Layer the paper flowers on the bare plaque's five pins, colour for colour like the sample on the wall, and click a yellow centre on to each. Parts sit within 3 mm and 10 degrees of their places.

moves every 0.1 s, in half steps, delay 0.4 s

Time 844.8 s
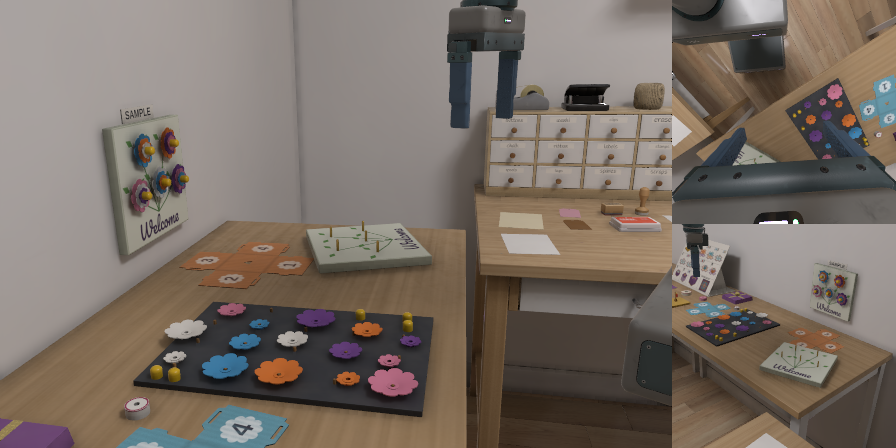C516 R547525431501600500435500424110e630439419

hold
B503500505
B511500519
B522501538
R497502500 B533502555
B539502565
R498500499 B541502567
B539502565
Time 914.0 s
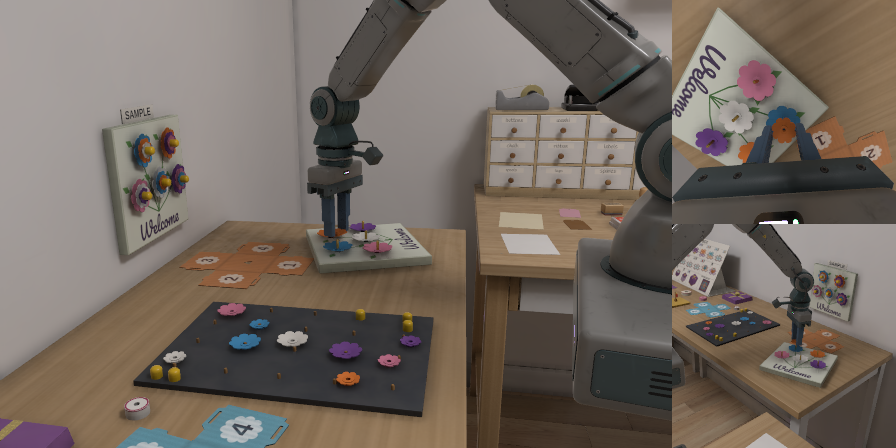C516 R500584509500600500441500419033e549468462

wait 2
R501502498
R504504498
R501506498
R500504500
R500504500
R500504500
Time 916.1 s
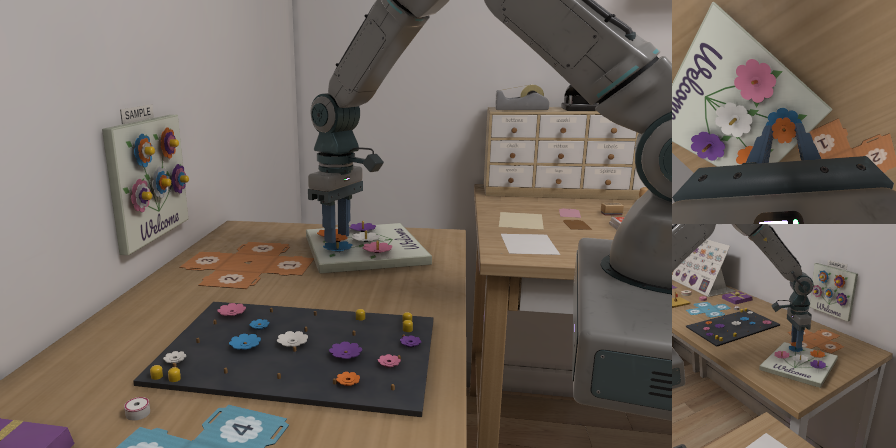C516 R501587509500600500441500420033e548470463

hold
hold
hold
R501488498
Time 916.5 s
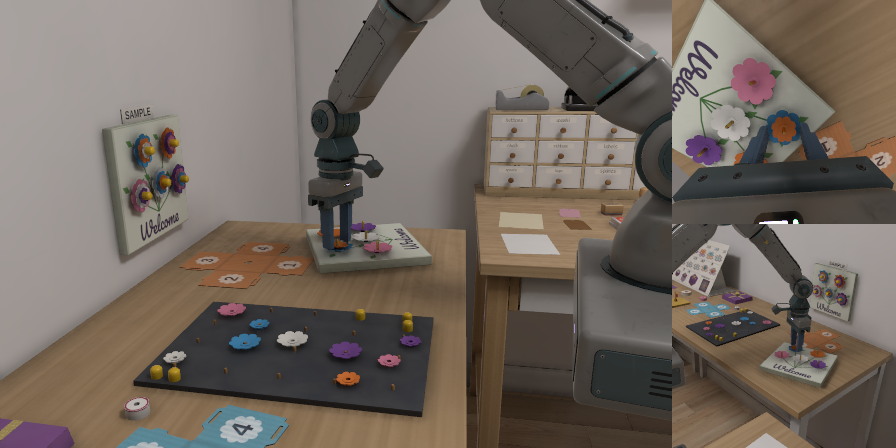C516 R501589509500600500441500420045e547471464

R501476496500498500500
R501468477500496500500
R501472453500492500500
R501476422500490500500
R501480401500490500500
R503486389498490499500
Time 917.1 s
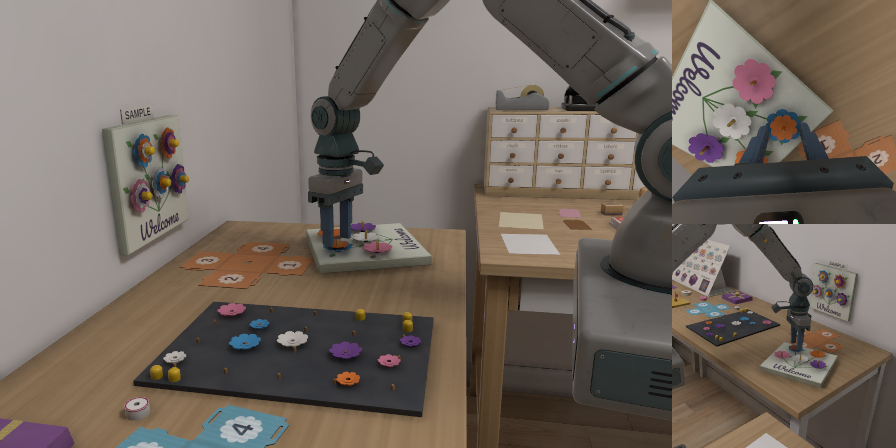C516 R501586508499600500441500419045e549468462

R502492386498490499500
R502496386500492500500
R502496384500492500500
R502498384500492500500
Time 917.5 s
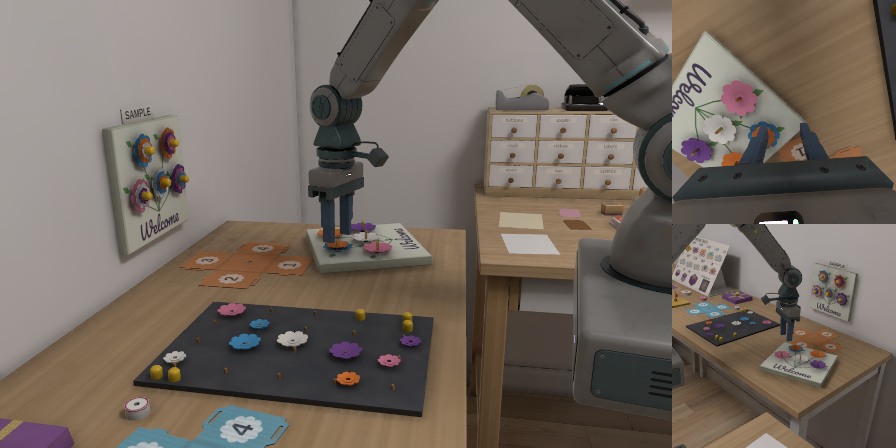C516 R501581491499600500447500415045e553461452

R501500385500490500500
R502502386498492499500
R504504385498492499500
R502508384500492500500
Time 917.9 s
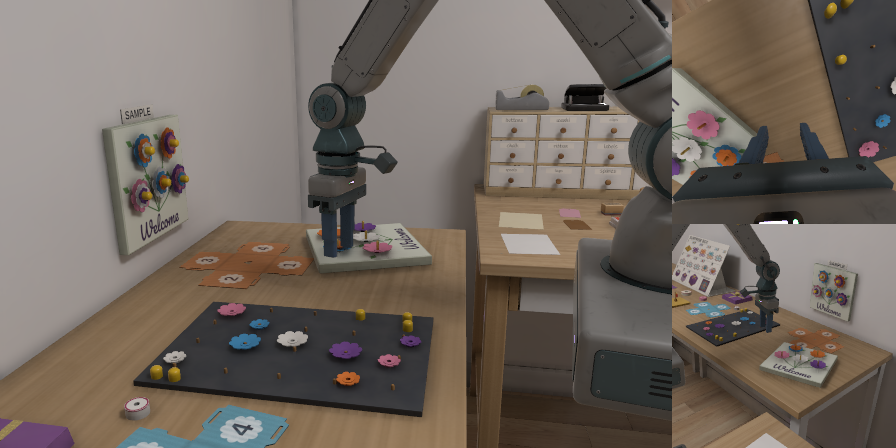C516 R502580468500600500452500412045e556456440

R502510384500490500500
R501516388500492500500
R502520393498492499500
R502524412498494499500
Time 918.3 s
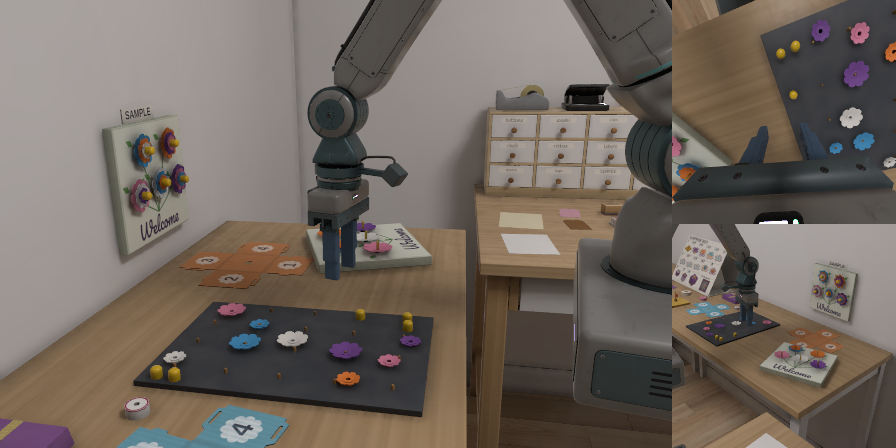C516 R502581445500600500457500410045e557454429

R501524435499496502500
R501520464
R502514486
R500506497
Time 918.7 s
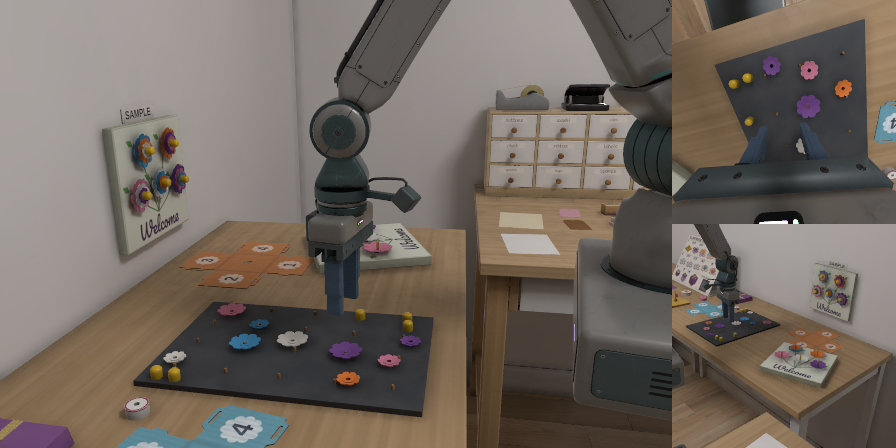C516 R503584422500600500463500407045e556456420

hold
R500500500
hold
hold
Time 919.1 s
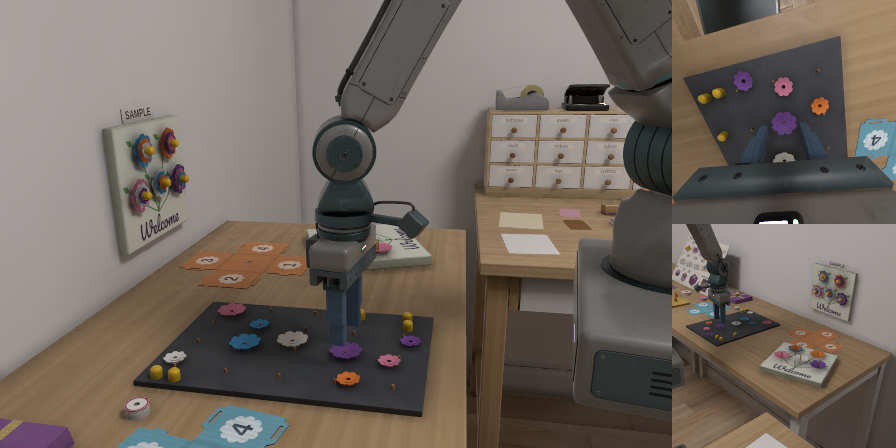C516 R503588416500600500464500407045e554457417

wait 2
R500510500
R502522501
R500526503
R499522502
R500516500
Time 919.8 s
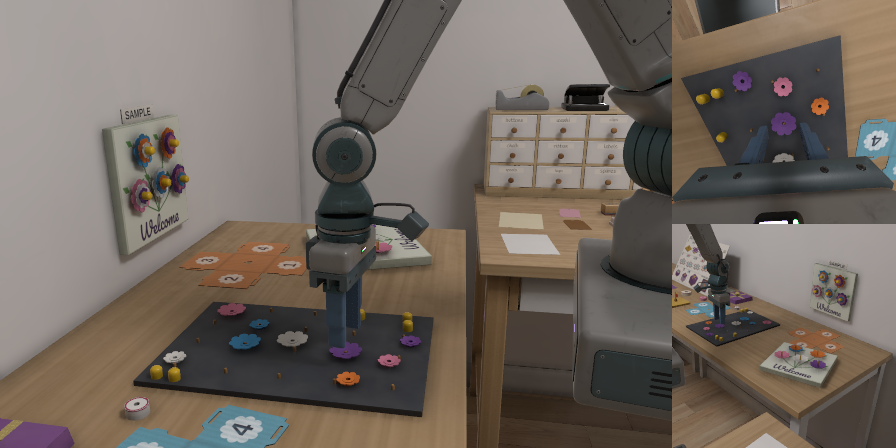C516 R503589415500600500464500407045e554458417

R500512500
hold
hold
R500500500500500500497
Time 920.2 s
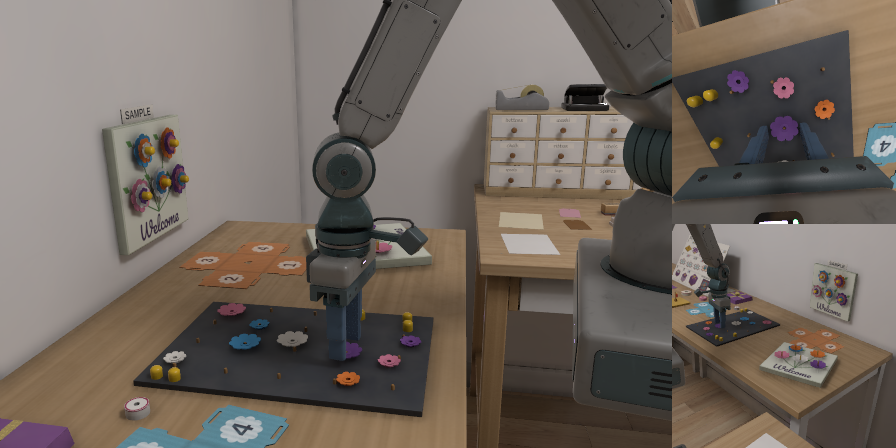C516 R503594416500600500464500407045e550460417

R500500500500500500496
hold
R500498500500500500497
hold
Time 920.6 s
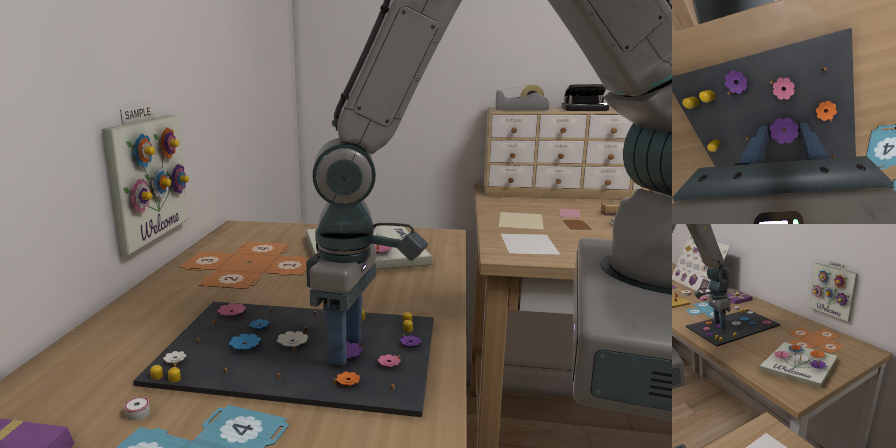C516 R503594416500600500464500407044e550461417

R500500500
hold
hold
hold
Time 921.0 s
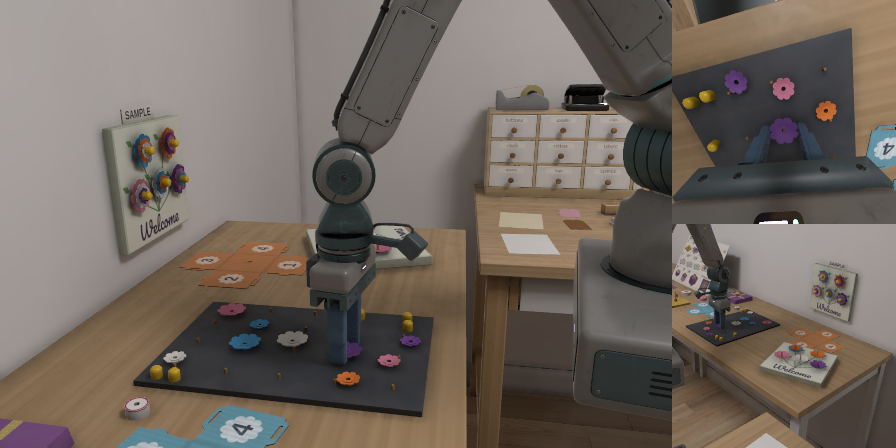C516 R503594416500600500464500407038e550461417

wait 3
R500496500
R500492500
R500486500
R500480503
R501470514500502500500
R500462531500506500500
R496462563500508500500
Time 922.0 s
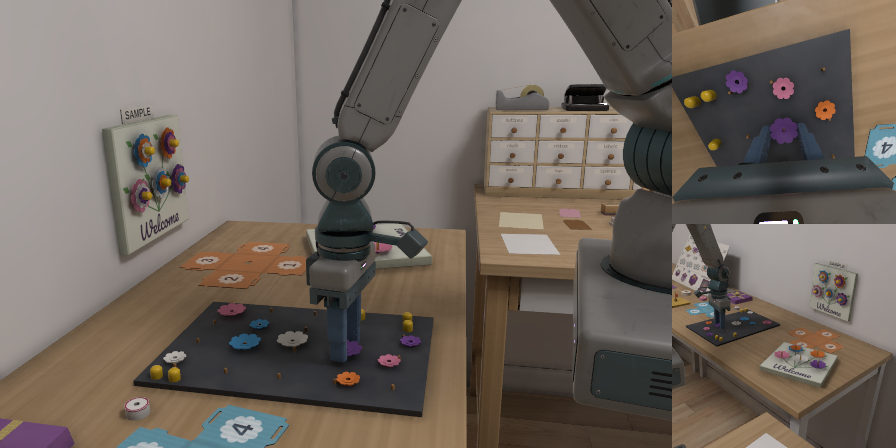C516 R503593416500600500464500407038e551460417

R497470590500508500500
R496478610500508500500
R498482614501508498500
R495486614501508498500
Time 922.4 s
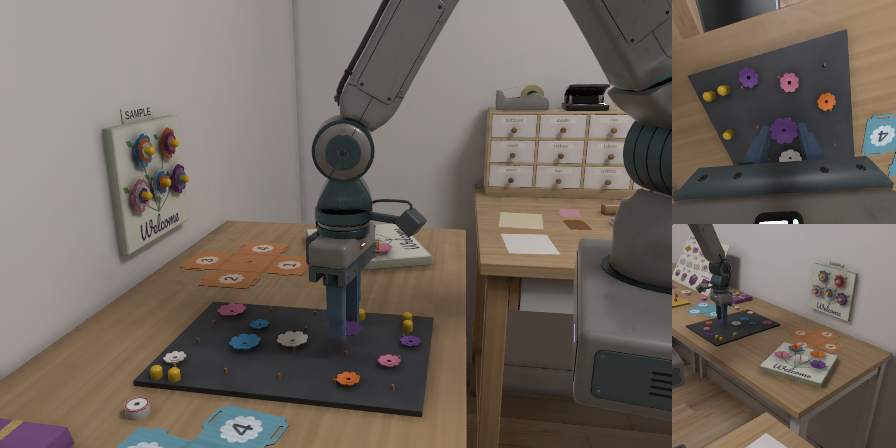C516 R503586422500600500461500408038e555456420

R495490614500508500500
R495492617500508500500
R496494615500508500500e491512545
R496494615500508500500
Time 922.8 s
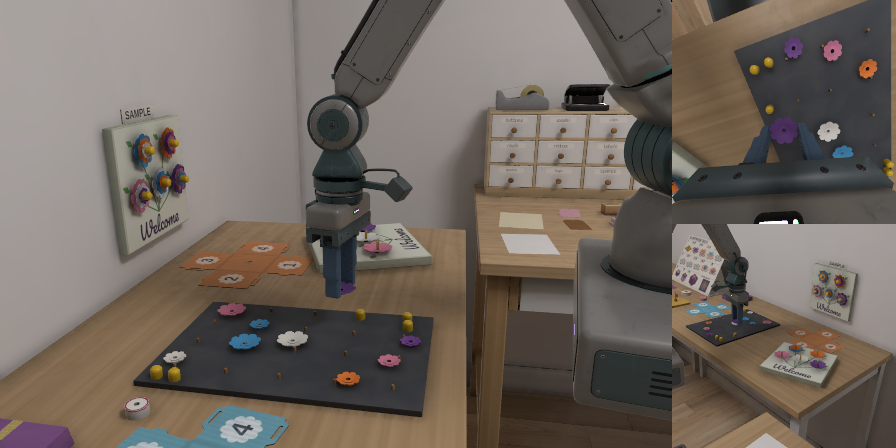C516 R502582444500600500456500410038e556455431

R495496614500506500500
R495498617503506500500
R495500617503508500500
R495500614500508500500
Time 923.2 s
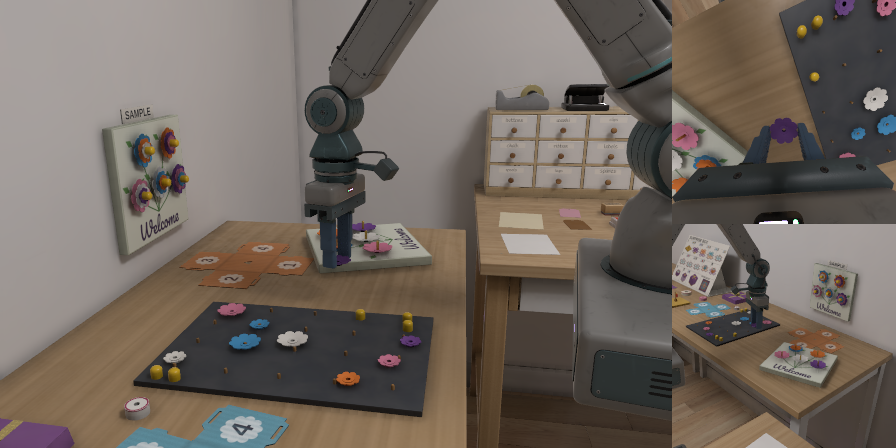C516 R501581468500600499451500413038e554457441

R496502615500506500500
R496504615500506500500
R495504614502506501500
R495508611502508501500
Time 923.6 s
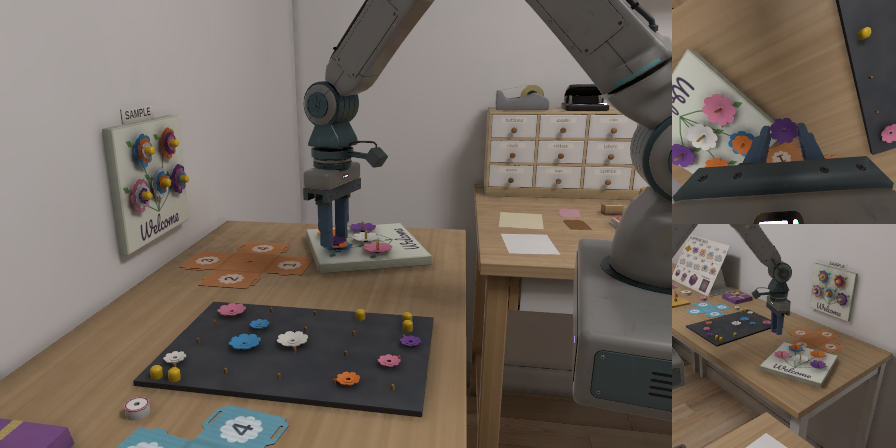C516 R499580491500600500446500416038e552462453

R496510607500508500500
R496514588
R497514568
R499514538502502501500
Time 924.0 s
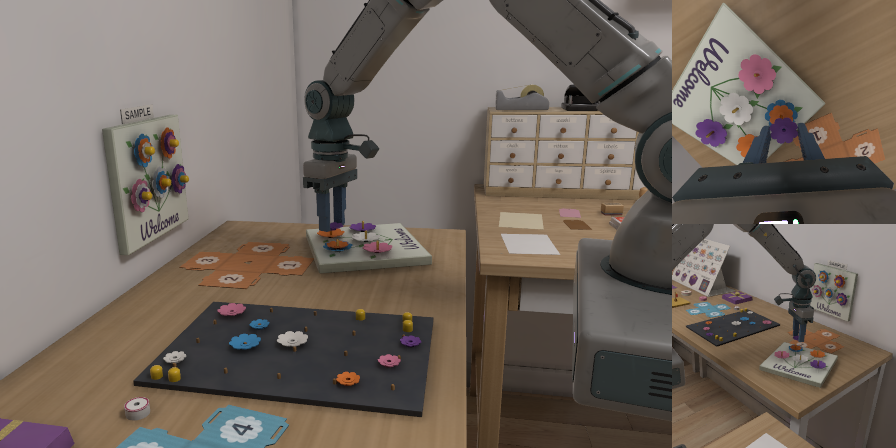C516 R498581515500600500443500418038e549470465

R499510517
R499504504
R500500503
hold
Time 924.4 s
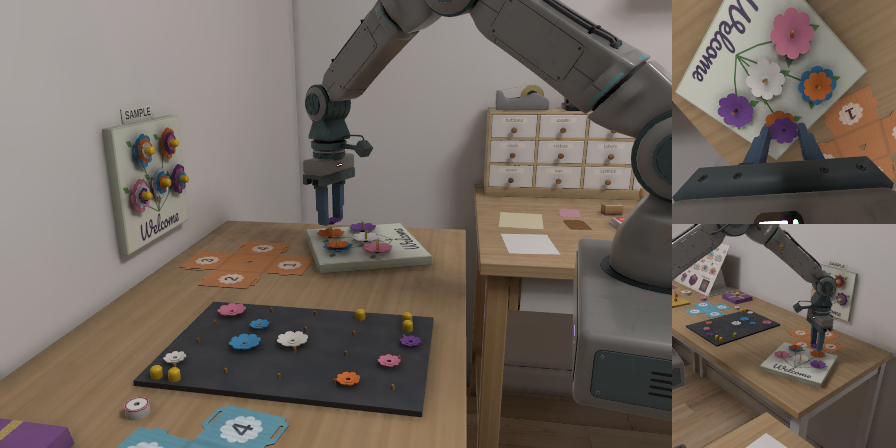C516 R498584529500600499441500420038e547478474

R500500500
hold
hold
hold
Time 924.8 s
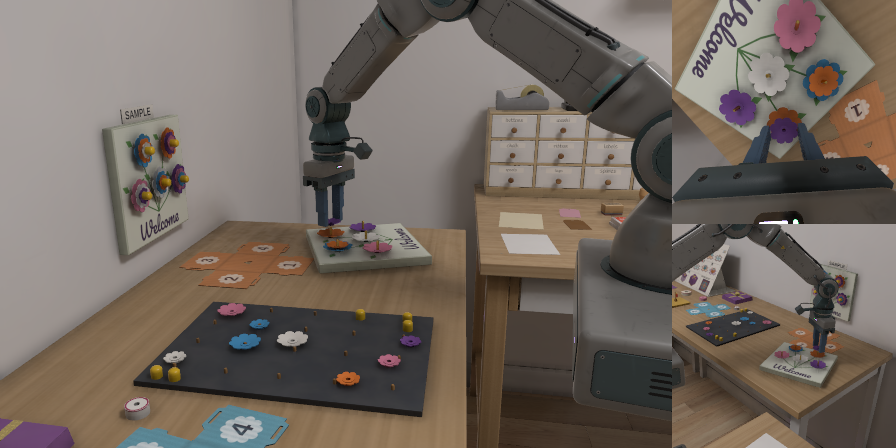C516 R497585530500600500440500420038e547479475

R500502500
R498504499
R498504499
R498504499
R500504500
R500506500
R500506500
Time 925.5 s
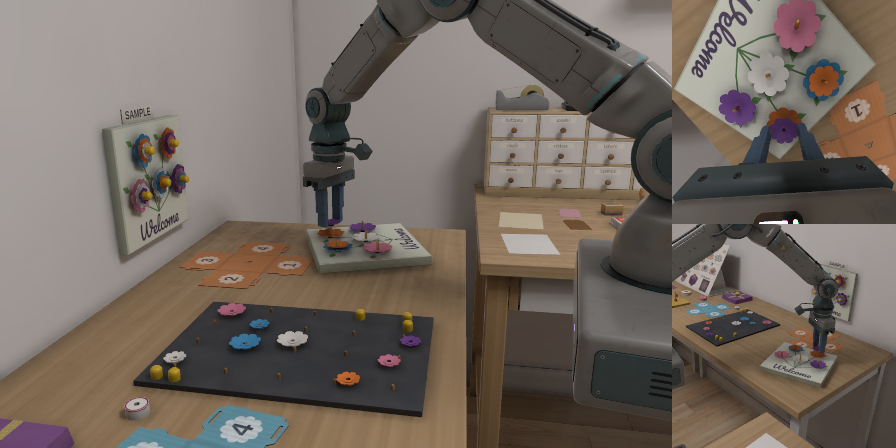C516 R497586530500600500440500420038e547479475

R500506500
hold
R500500500500498500497
R500500500500498500509
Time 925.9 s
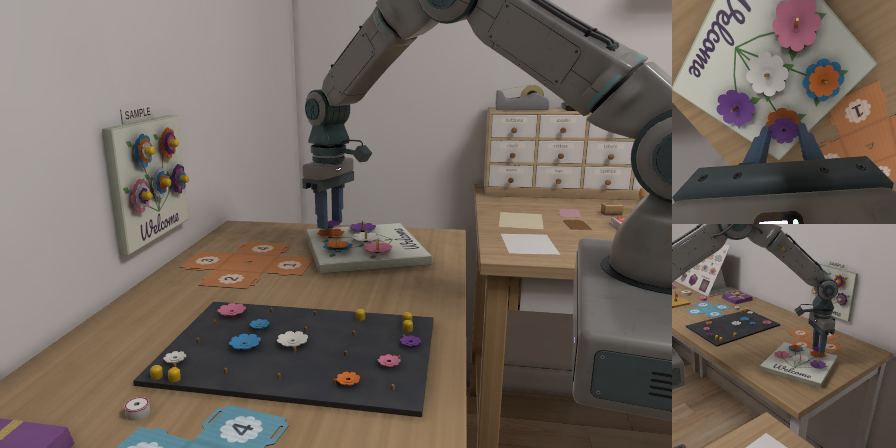C516 R497586530500600500440500420038e546479475

R500500500500500500500
R500500500500500500497
R500498500500500500509
hold
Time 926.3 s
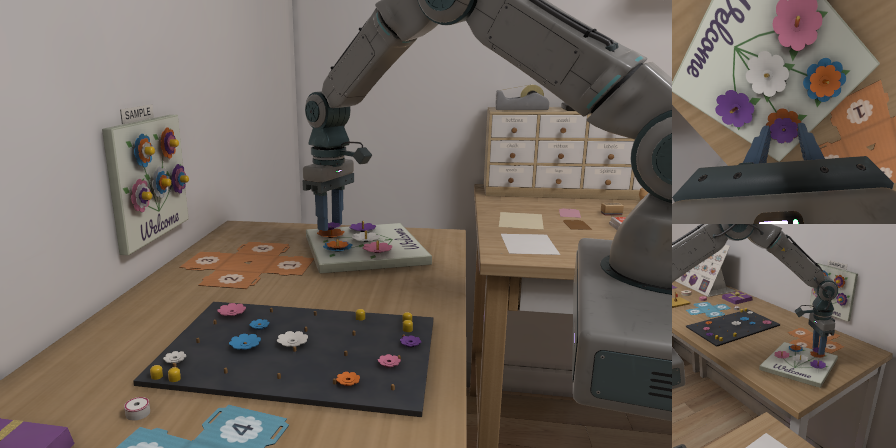C516 R497587530500600500441500419037e546480475

hold
hold
R501506498500500500497
R501512498500500500509
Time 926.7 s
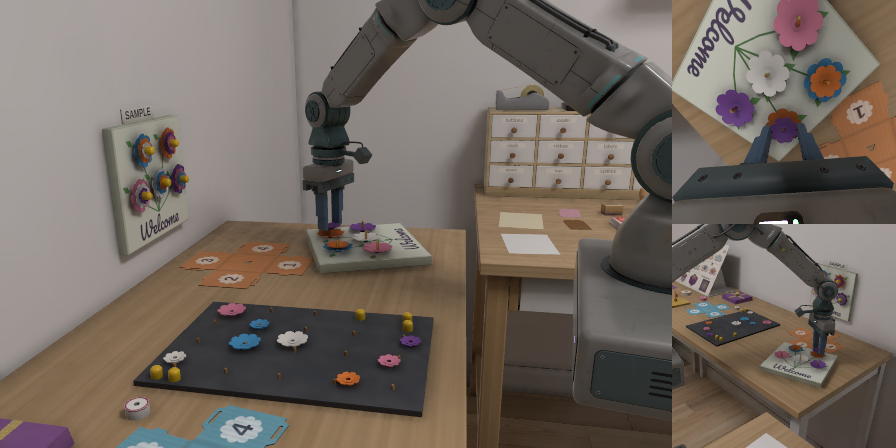C516 R497587530500600500441500419037e546480475

R500514500500500500509
R500512500500500500510
R500506500500500500509
R500502500
hold
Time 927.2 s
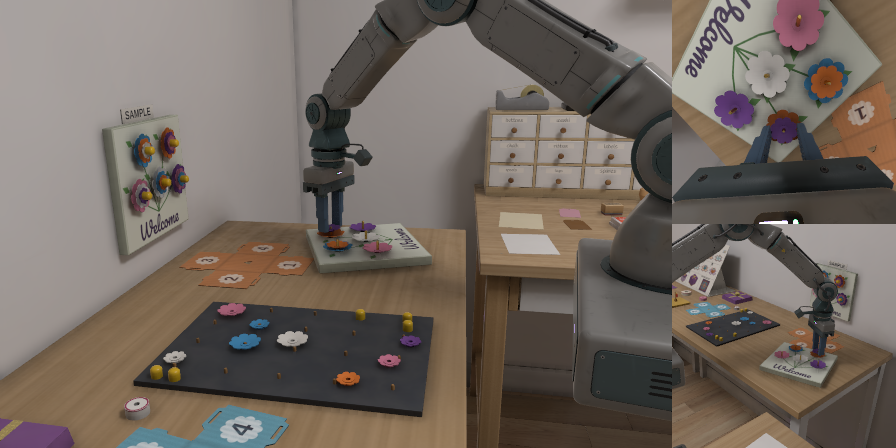C516 R497589530500600500441500419036e546480475

hold
hold
hold
R500486500
R498474496500498500500
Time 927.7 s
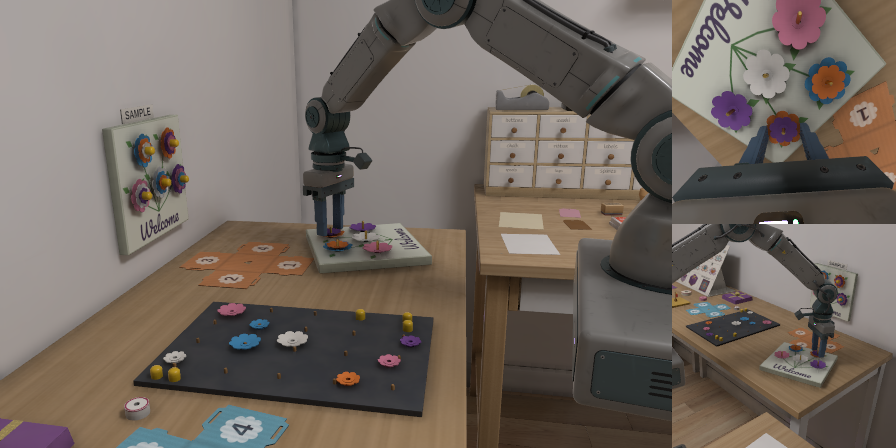C516 R497590530500600500441500419045e546481476

R494468476500494500500
R489472448500488500500
R479476419500484500500
R472480397500482500500
R470486387500482500500
R470492385500484500500
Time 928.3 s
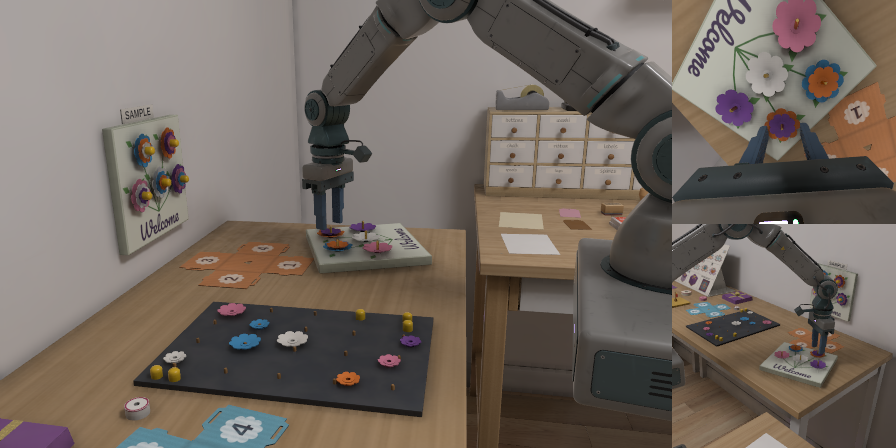C516 R496585527500600500443500418045e547477472

R471494383498484499500
R471496383498484499500
R470496385500484500500
R470500385500486500500
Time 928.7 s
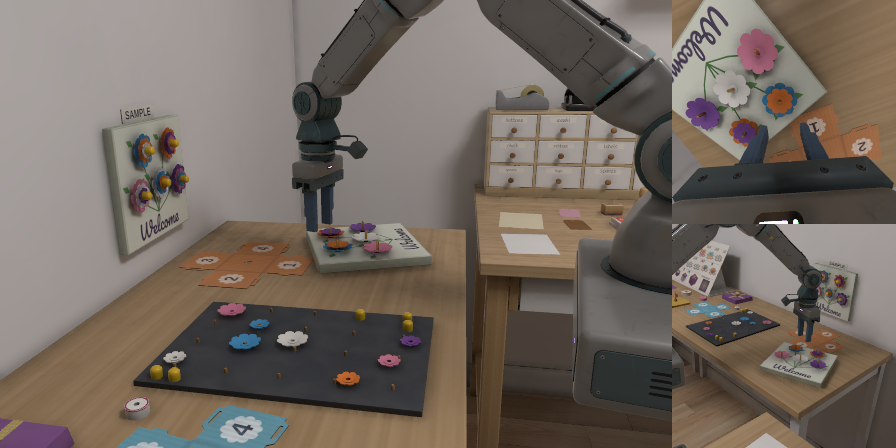C516 R491581506500600500454500411045e547470460

R468500383500486500500
R470502385498486499500
R470504385500486500500
R471506386500486500500e487504441
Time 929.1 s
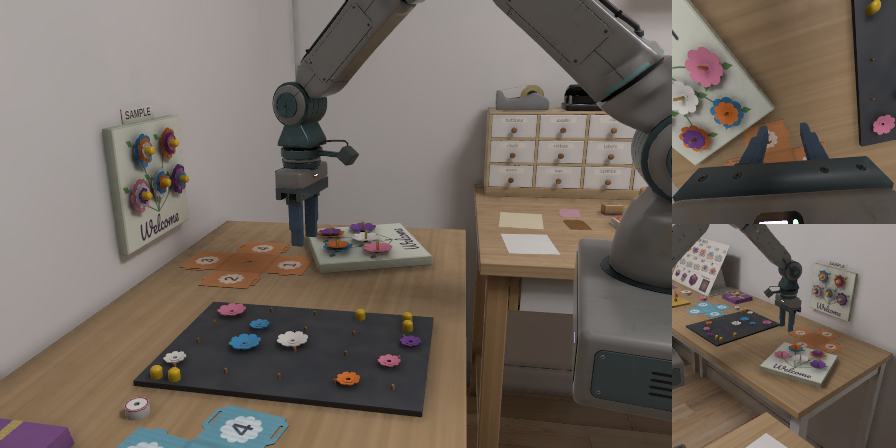C516 R486580485500600500462500407045e546467452

R471508383500486500500e486506443
R470510385499486502500e485510447
R470514387499486502500
R472518392500486500500
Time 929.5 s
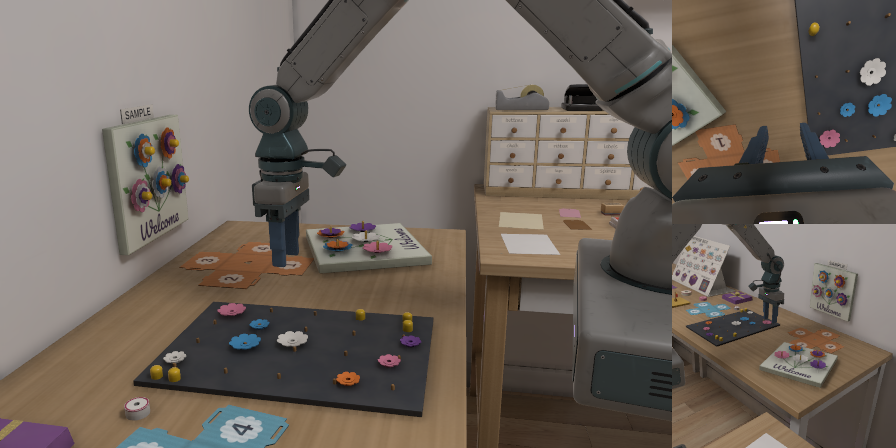C516 R479581459500600500473500404045e544466438

R477524407500488500500
R482526432
R490522462
R495514485
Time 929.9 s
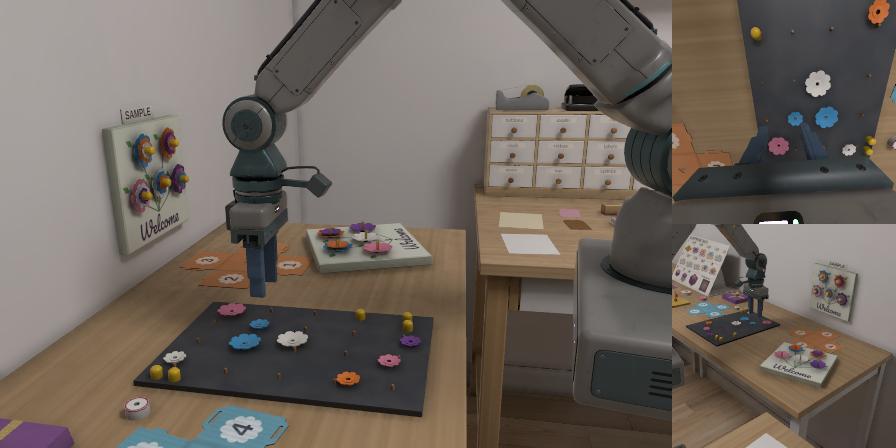C516 R473583436500600500483500401045e540469427

R498508496
R500504500498498499500
hold
R502500501500500500500
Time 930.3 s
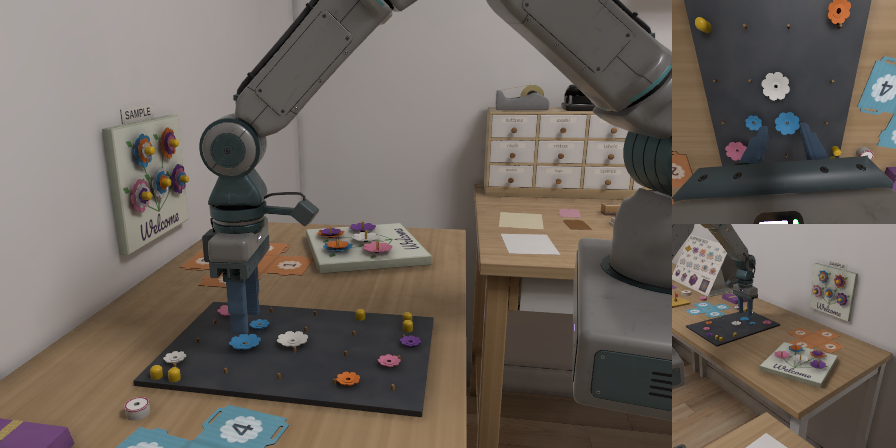C516 R470588423500600500487500401045e537472422

hold
hold
R500498500
hold
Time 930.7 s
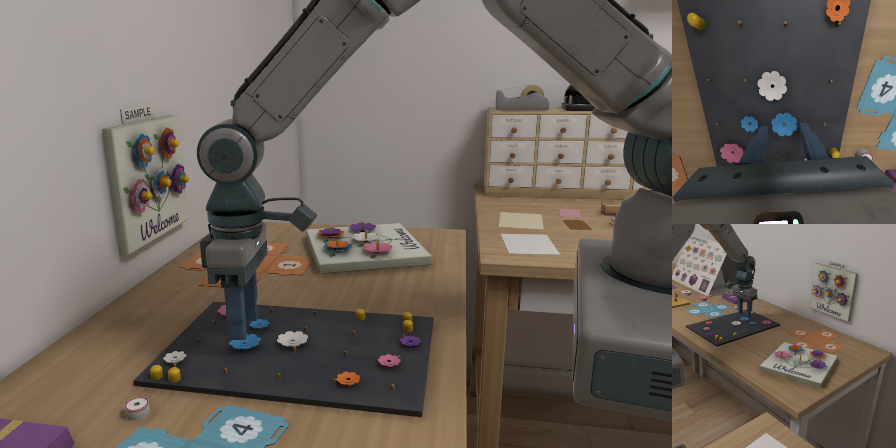C516 R470589423500600500488500401045e537473422

hold
hold
R500510500
R498518499
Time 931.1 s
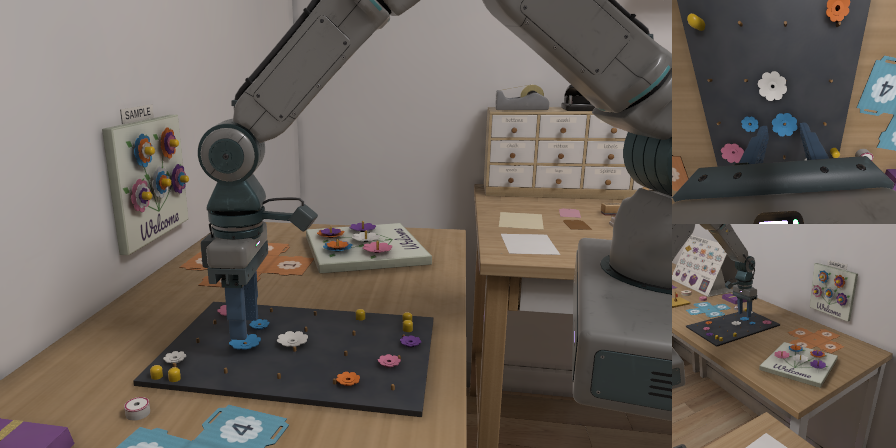C516 R470589423500600500487500401045e537473422

R498522499
R500520500
R502516501
R500512500
hold
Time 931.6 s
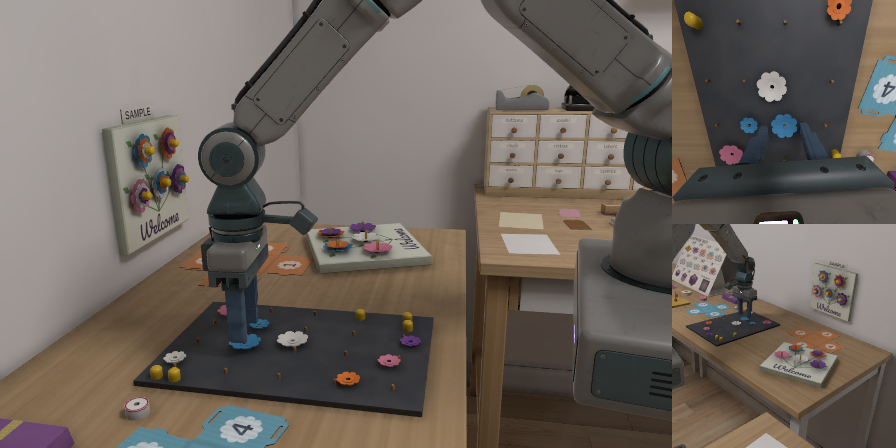C516 R470591423500600500487500401045e536474422

hold
R500500500500500500497
hold
R500500500500500500497
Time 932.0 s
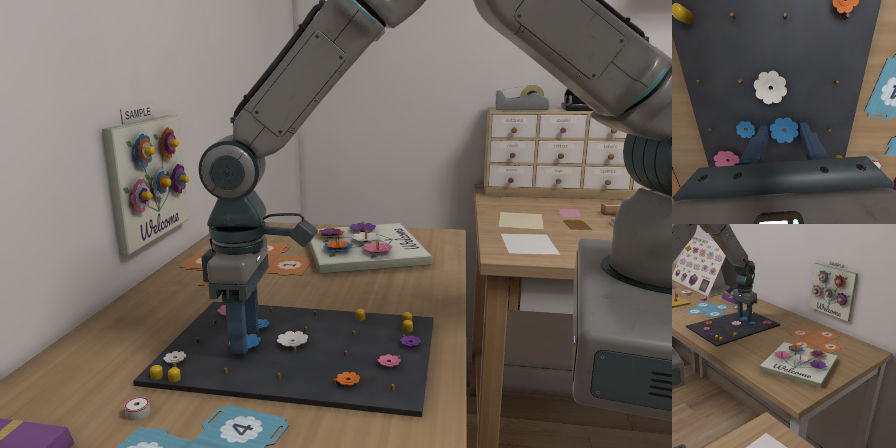C516 R470594423500600500487500401045e535476422

hold
hold
hold
hold
